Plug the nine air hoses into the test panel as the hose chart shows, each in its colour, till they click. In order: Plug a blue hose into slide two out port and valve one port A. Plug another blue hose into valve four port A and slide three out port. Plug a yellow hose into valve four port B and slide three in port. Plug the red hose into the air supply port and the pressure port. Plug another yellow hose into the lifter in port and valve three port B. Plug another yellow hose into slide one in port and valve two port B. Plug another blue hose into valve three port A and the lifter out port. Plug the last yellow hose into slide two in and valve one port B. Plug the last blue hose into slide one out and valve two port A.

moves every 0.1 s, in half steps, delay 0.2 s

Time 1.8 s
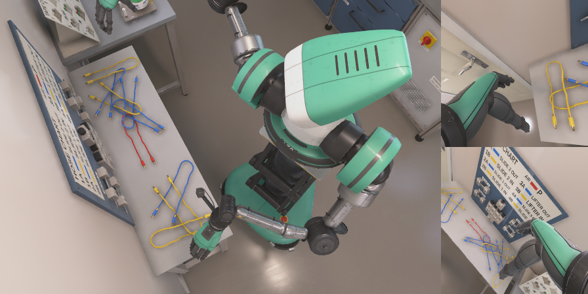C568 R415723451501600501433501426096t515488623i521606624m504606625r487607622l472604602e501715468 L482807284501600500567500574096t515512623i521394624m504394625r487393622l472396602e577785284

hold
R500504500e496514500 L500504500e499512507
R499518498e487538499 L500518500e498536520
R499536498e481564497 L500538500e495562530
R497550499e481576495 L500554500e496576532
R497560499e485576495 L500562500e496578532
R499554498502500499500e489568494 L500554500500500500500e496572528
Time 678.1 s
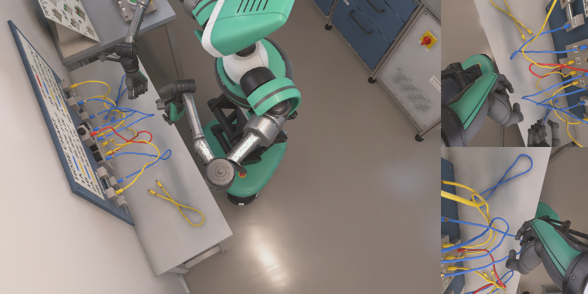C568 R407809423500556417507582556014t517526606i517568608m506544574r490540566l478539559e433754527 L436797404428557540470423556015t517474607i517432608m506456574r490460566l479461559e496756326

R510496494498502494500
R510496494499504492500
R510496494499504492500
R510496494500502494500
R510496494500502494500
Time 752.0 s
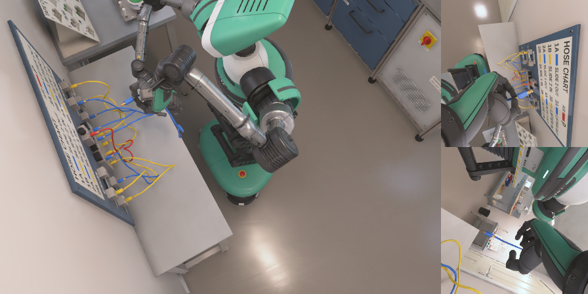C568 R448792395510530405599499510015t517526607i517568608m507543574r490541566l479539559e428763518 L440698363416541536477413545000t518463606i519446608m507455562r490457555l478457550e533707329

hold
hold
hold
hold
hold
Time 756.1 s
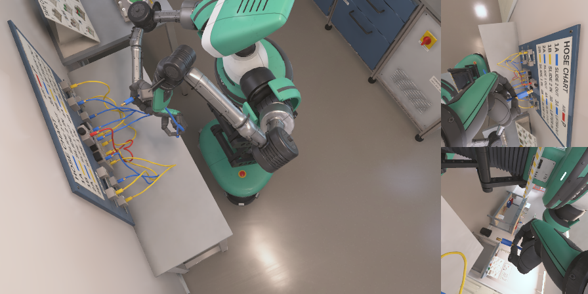C568 R455807381531540414594504535000t518537606i519553607m507543567r490540560l479540554e419767493 L440698363416541536477413545000t518463606i519446608m507455562r490457555l478457550e533707329

Ri505479484
R493492503499498507500t502518489i504482488m500500497r500501498l500501498 L504516500502502499500
R482478508498492520500t502514492i503486491r499501497l500501498 L511548500501504497500e520518481
R467462514497488536500t501511494i502489493m500501498r499501498 L517584499500506494500e530534468
R457450518496484549500m500502499r499501499 L526612500499508492500t502487493i503513492r500500501l500501501e536546461
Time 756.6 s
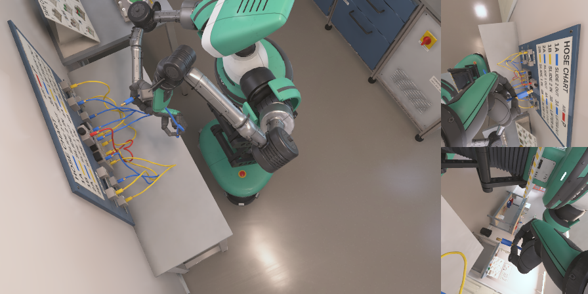C568 R454806382530541414593507536000t518537606i519553608m507543563r491541557l478541551e419765494 L440700363416541537477413544000t518463606i519446608m507455562r490457555l478457550e534709327

R451442522497484555500t501512493i502488492r500502500 L526628500501508491500t502485491i503515490e535558460
R449438523496482558500t501515492i502485491r500501500l500500501 L523634499501508491500t502483490i504517489e535558464
R446440522496482558500t502517490i503484489m500500501 L509636496500510489500t502481488i504518487l501500500e524556469
R446440522496482558500t502519488i503482487 L493632494500510489500t503479486i505520485e510546476
R446440522496482558500t503521486i505480485 L471630488500510489500t503478485i505521484
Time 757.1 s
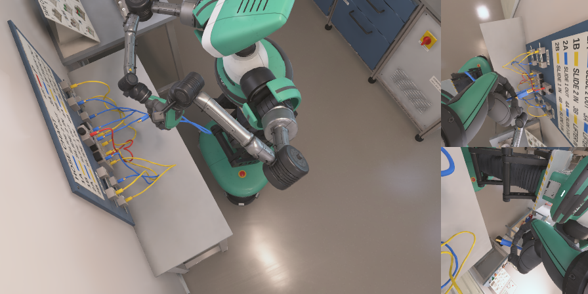C568 R441792387521550416572550548000t518536606i519553608m507545562r490543555l478542551e419749497 L445733363422546543475415546000t518463606i519447608m507455562r490457556l478458551e543722318

R446440522496482558500t503523484i505479483 L450622484501508491500
R445440523496482558500 L435616479501508491500
R445440523496482558500 L428612478501506491500
R445440523496482558500e517460521 L426608478500506494500e442516500
R446440522496482558500 L426600478500506496500e441512505
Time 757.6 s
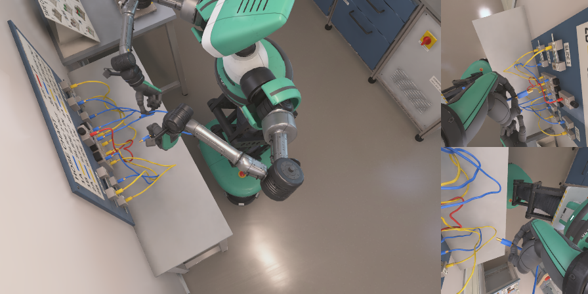C568 R428779393510554416535577554000t518537606i519552608m507545563r490543555l478542551e422738501 L435762360429551548472417548000t518462606i519447608m507455562r490457556l478458551e535731314

R448442521495484556500 L432586476500504496500e442514507
R451446522496484554500 L438570476500502496500
R456452518496486547500t503521486i505480485 L439554473499502498500
R467462514498490538500t502517490i504483489m500500499l500500499 L436544470
R478476509499494524500t502516491i504485490 L438534469
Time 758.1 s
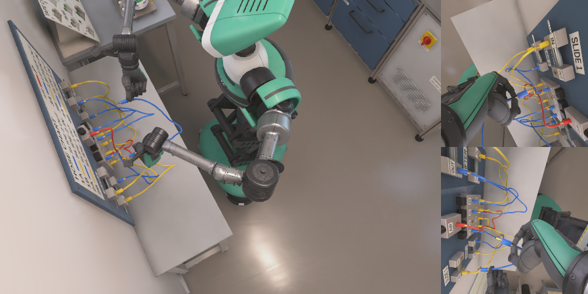C568 R414765398497552415487584552000t518537606i519552608m507545563r490543555l478542551e426732508 L419784355434555552470418549000t518462606i519447608m507455562r490457556l478458551e521735316

Rt501513493i503487492 L445526471
Rl501500500 L460516477
Rm500500501l501500501 L480506489
Lt502482489i504518488
Lt502486492i503514491m500500499r499499499l500499499
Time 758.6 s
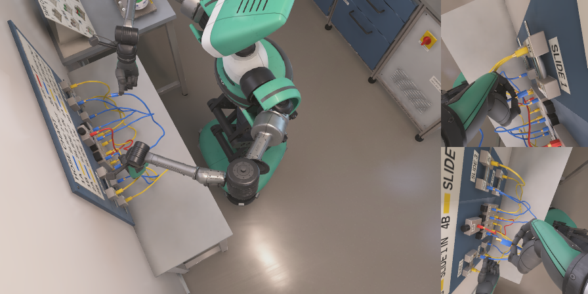C568 R410761400493551414473582551000t518536607i519553609m507545562r490543555l478542550e427731509 L406792348434555552470418549000t518462606i519447608m507455562r490457556l478458551e512738318

Lt501490495i502511494
Lr500500499
Li502511493l500501500
Rt501514492i503486491 L499498498495502498500
Ri503486490 L498496494488502496500
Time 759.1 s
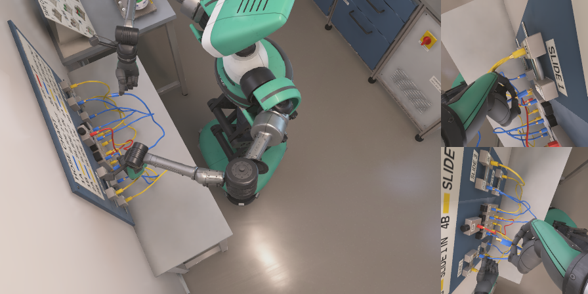C568 R410761400493551414473582551000t518536607i519553609m507545563r490543555l478542551e427731509 L406792348434555552470418549000t518463606i520447609m507455562r490456555l478457550e512738318

Rt501515491 L498496494482504494500
Ri503485490 L497496493482504494500
Ri503485489 L498496494485504495500
Rt501516491 L498496494490502496500
L496498495
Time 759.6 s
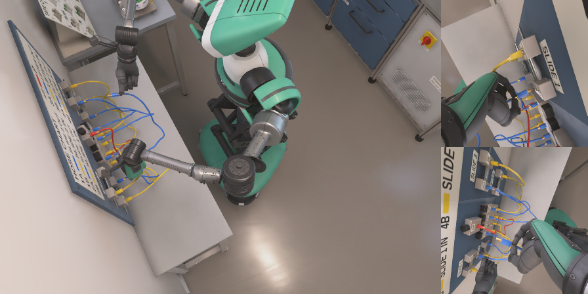C568 R410761400493551414473582551000t518536607i519552609m507545563r490543555l478542551e427731509 L405792347438563547469425559000t518463606i519447608m507455562r490457555l477458550e509735321

Rt502516491 L491498495497500499500
L487500495
L487500495
L491498493
L494494490t502487492i503513491m500500501r500500501l501500501
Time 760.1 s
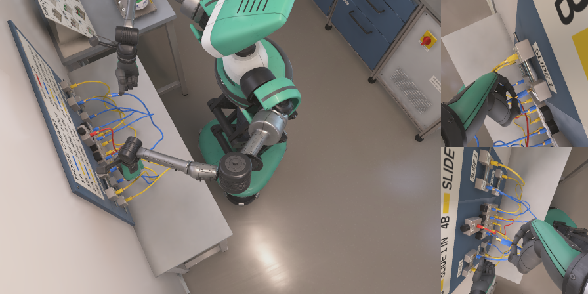C568 R410761400493551414473582551000t518537607i519553609m507545563r490543555l478542551e427731509 L403792345439565545468428562000t518463606i519447608m507455562r490457555l477458550e507735322

L488494486t502484491i503515490
L481496484t503482489i504517488
L474498485t503480487i505519486
L472496484t503479486i505521484
L474494485t504478485
